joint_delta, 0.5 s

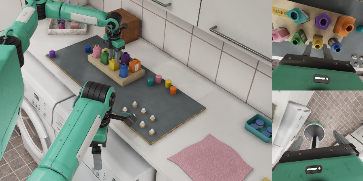R joints 112 45 -89 117 -69 97 -106, 471 -172 306, 0 0 -100, 0 -100 0, 110. L joints 87 91 -92 102 -91 85 -126, 450 608 110, 0 1 -100, 69 -72 0, 38. Torso joints 691. Base. Camera 572 -866 1101, 0 78 -63, 100 3 3

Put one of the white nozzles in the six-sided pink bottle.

R500500500499500500499500 L505444536532507542699487 B500500500
